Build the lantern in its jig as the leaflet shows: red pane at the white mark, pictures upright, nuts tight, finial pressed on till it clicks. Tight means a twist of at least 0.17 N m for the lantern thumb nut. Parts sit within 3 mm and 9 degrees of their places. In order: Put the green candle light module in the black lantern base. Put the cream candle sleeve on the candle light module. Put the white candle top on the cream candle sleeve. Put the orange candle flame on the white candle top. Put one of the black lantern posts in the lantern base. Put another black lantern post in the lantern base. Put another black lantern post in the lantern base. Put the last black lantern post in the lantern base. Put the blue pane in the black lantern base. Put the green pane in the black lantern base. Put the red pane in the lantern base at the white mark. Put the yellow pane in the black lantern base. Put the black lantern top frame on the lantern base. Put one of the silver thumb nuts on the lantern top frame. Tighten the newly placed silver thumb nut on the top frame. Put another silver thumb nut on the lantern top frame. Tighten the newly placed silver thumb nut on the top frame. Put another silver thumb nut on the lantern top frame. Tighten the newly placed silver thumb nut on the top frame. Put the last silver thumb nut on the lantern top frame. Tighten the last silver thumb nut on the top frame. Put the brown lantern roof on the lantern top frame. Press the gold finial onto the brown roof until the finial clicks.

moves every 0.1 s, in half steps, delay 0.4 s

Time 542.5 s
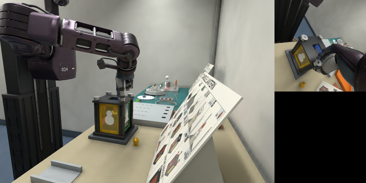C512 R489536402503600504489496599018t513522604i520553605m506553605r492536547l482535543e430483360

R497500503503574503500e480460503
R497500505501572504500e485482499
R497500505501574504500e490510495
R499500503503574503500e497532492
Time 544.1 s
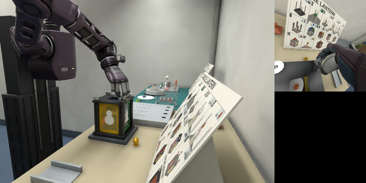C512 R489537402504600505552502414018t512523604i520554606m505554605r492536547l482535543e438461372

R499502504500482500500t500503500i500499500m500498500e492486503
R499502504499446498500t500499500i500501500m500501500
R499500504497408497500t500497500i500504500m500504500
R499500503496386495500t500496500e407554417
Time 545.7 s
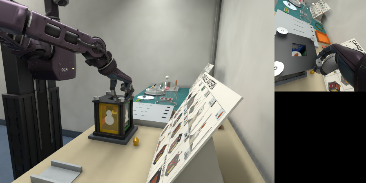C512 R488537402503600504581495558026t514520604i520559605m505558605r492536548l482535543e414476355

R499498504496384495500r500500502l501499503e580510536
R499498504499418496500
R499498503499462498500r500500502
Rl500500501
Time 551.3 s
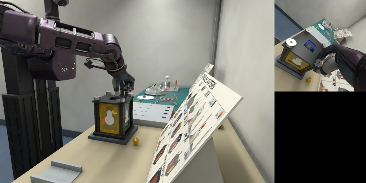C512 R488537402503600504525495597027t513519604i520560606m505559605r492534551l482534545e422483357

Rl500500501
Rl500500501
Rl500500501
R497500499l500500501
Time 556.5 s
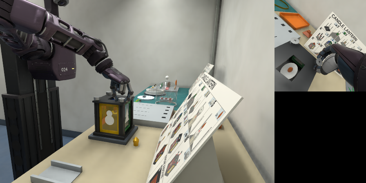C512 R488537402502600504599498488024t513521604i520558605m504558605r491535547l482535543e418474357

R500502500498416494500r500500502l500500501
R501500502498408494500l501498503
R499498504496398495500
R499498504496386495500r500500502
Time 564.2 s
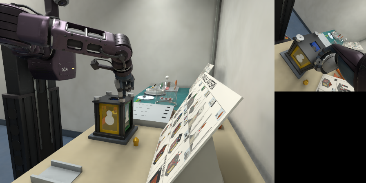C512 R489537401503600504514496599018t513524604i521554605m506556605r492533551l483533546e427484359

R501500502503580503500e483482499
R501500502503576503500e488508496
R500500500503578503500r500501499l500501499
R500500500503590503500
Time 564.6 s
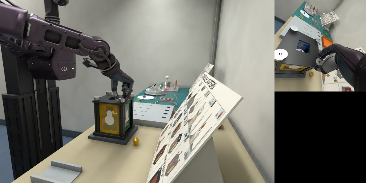C512 R488537401503600504574495567018t513525604i520555606m506556605r492533549l483533544e415478355

R502498499503602503500
R503498501503612503500
R503500501504616505500e590466542
R501500502504616505500e600428566
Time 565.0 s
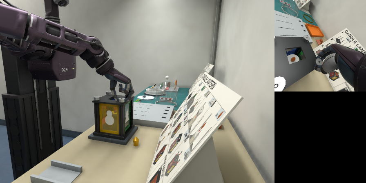C512 R488537402503600504598496519018t513525604i520555605m505555605r492535548l482534543e412478354

R500498500504616505500t501515495i499492498m500495498r500501499e600404591
R500498500501584504500e567426573
R499498498499540503500
hold
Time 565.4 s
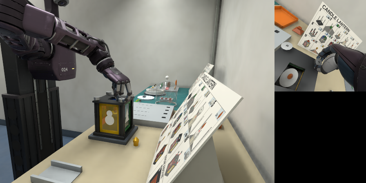C512 R489537402503600505584500445018t513524604i520554605m505554604r492535548l482535543e425476359

hold
hold
hold
R499500503500500500500
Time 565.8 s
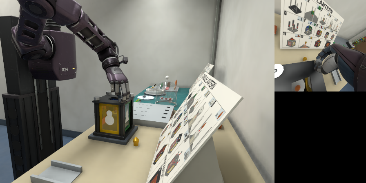C512 R489537402504600504549502413018t511523604i520553605m505554604r492536547l482535543e438462372

hold
Rt504516495m500495499
hold
R500498500500498500500t502511497i499495499m500497499
R500498500500494500500t500503499i500499499m500499499
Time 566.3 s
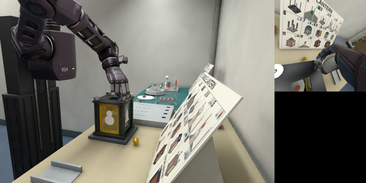C512 R489537401504600504549502413018t512523604i520553605m505554604r492536547l482535543e439462372

R500500500500480500500t499499500i500501500m500501500e486486496
R500500500499442498500t499497500i500504500m500504500
R499500503497404497500
R496500501497384497500m500502500e402558421
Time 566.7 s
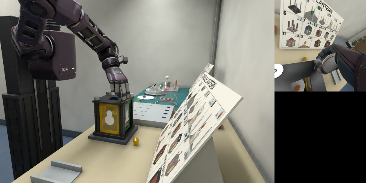C512 R489537402504600504550501413018t513523604i520553605m505554605r492536547l482535543e439462372

R497500503496382495500e398584422
R498498501498386494500i500502500m500501500r500500502l500500502e405588437
R500498500496392495500t501500500r500499503l500499503
R501498502498404494500
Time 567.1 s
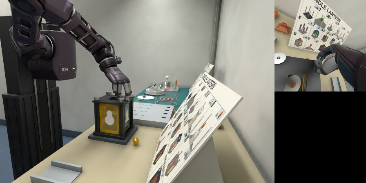C512 R489537401504600504577500436025t512519605i520556605m505557605r492536547l482535543e431462367

R501498504498412494500m500501501r500499505l500499504e478508492
R503498501500420494500r500499504
R502498499498418494500r500499504l501499503
R502498499498416494500r500500502l501499502
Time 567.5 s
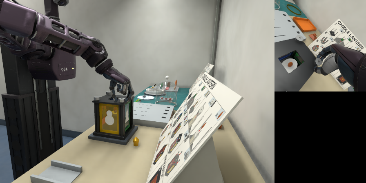C512 R488537401502600504600498508026t512519604i520558605m505558605r492535549l482534544e415476355

R499498504498410494500r500500502l500500501
R499500504498400494500l500500501
R499500504496388495500e569520523
R501500504496380495500
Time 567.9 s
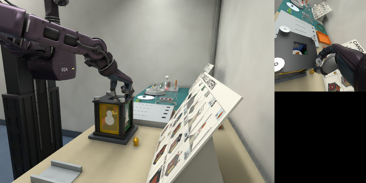C512 R489537401503600504578495562027t513519604i520559605m505559605r492534554l482533548e413478355

R501498504496392495500e585500541
R499498503497430497500
hold
hold
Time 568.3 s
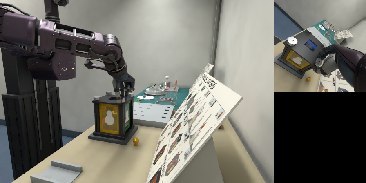C512 R489537401504600504522495598027t513519604i520559605m505559606r492534555l482533550e423484357

hold
Rt500501500i500499500m500498500
Rt500505500i500495500m500494500
R499500504
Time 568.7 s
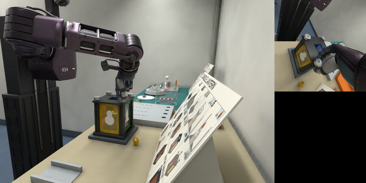C512 R489537401504600505471496596027t513519604i520559605m505559606r492534555l482533550e434484362

Rt500505500i500495500m500497500
R499500503500506500500t500499500i499499500m500498499
R498500501501540502500t501506498i499498499m500496498r500500499
R498500501503578503500t501512496i499495498m500493497r500500498l500500498e439490470
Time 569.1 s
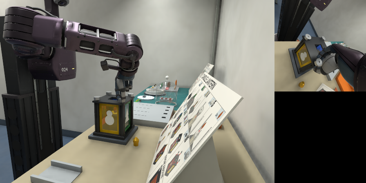C512 R489537401504600504471497596024t513521604i520558605m505557606r492534555l482533550e434484362

R498500501504600505500t502516495i499493498m500492497l501500498
R498498501504608505500t502514496r500500497
R498498501503604503500i499492498m499492497l501501498
R499498503503600503500r500500498e445466487
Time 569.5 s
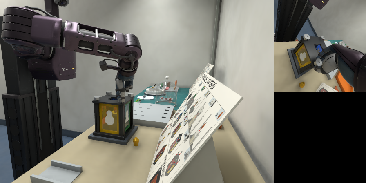C512 R489537402504600504481497598020t512522604i520556605m505555605r492534555l482533550e432484361

R499498503505592503500t502512497r500500498l500500498
R499498503505582503500
R497498503503576503500r500500498l500500498e482490498
R497500503503578503500e492524494
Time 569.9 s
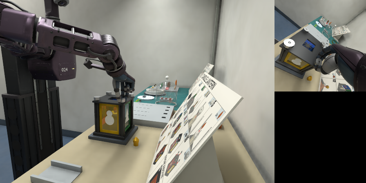C512 R489537401503600503548496587018t512525604i520556605m506555605r492534552l483533548e418481355

R499500503503586503500r500500498l500501498
R501498502503598503500
R501498502503604503500
R501498502503606503500t501513496r499501499l500501499e570486527
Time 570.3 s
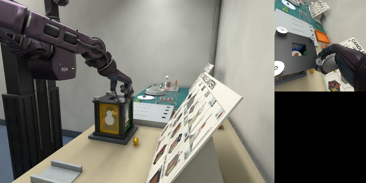C512 R488537401503600504589496546018t513524604i521555605m505555605r492534550l482533546e413475355

R501498502504606505500e588454548
R501498502504608505500e596418571
R499498503502606506500e594404593
R498498501499582504500i498494498m500494498r500501499e567422579
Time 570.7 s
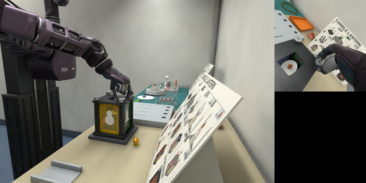C512 R488537402503600505599498484018t513524604i521555605m505554605r492534549l482534544e418478356

R498498501499544504500
hold
hold
hold
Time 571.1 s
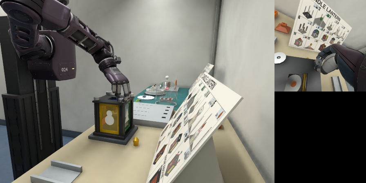C512 R489537402504600506563502422018t512524604i521554605m505554605r491535548l482535543e435465368

R499498503500494500500t500510497i499495499m500497499r500501500e496492501
R498498501499482498500t500503500i500499500m500499500r500501500e489488497
R500498500497446497500t500499500i500501500m500501500r500499500
R499498503497408497500t500497500i500504500m500504500r500499500
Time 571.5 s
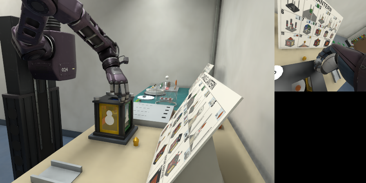C512 R488537402504600505547503412018t513523604i520554605m505553605r491535547l482535543e439460374

R499500503496384495500e404562416
R497500503496380495500i500502500e394594411
R497500499496384493500i500501500m500502500r500500501l500500501e401590430
R500498500496392495500l501498502
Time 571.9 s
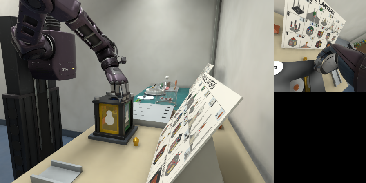C512 R489537402504600504560501420020t514522605i520555605m505554605r492536547l482535543e437459372

R501498502498402494500r500499505l500498504
R501498504498414494500
R503498501498422494500l500500502e489520493
R502498499499424496500r500500503l500500502
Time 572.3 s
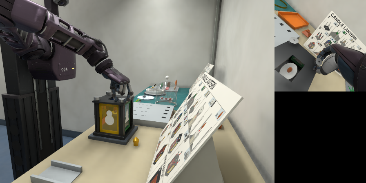C512 R488538401502600504599498486026t513520604i520558605m505558605r492535547l482535543e418473357

R500500500499418496500r500500502l500500502
R501498502498414494500
R499498504498404494500r500500501l501500501
R499498504496392495500r500500501l501500501
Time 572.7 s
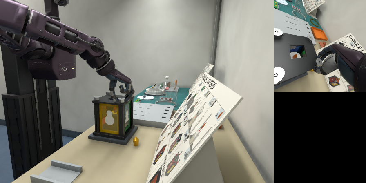C512 R488537402503600503589496546026t513520604i520559605m505559605r492534552l482533547e413475355

R499500504496382495500e580518530
R499500504496382495500
R501498504497412497500e569496536
R499498503497458499500
